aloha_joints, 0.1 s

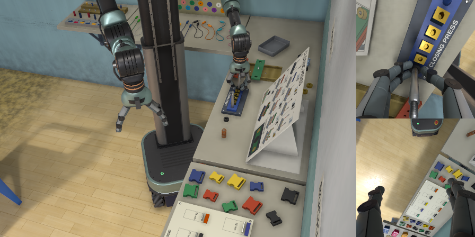R joints 45 -8 67 -6 -112 -87, 619 -171 322, 0 0 -100, 0 100 0, 126, tips 0 -75 146, 12 74 147, -12 74 147. L joints -39 15 110 12 -70 85, 187 302 42, 0 0 -100, -18 -98 0, 17, tips 0 19 146, 12 -14 147, -12 -16 147. Torso joints 901. Base. Camera 1466 -161 1102, -73 9 -68, 19 98 -8
[-0.679, 0.266, 1.917, 0.217, -1.229, 1.484, 0.13, 0.000, 0.019, 0.146, 0.012, -0.014, 0.147, -0.012, -0.016, 0.147, 0.782, -0.142, 1.172, -0.109, -1.958, -1.513, 1.00, 0.000, -0.075, 0.146, 0.012, 0.074, 0.147, -0.012, 0.074, 0.147, 0.901, 0.000, 0.000, 0.000]

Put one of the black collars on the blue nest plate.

[-0.699, 0.288, 1.975, 0.228, -1.263, 1.507, 0.23, 0.000, 0.027, 0.146, 0.012, -0.024, 0.147, -0.012, -0.024, 0.147, 0.782, -0.142, 1.174, -0.110, -1.958, -1.513, 1.00, 0.000, -0.075, 0.146, 0.012, 0.074, 0.147, -0.012, 0.074, 0.147, 0.901, 0.000, 0.000, 0.000]
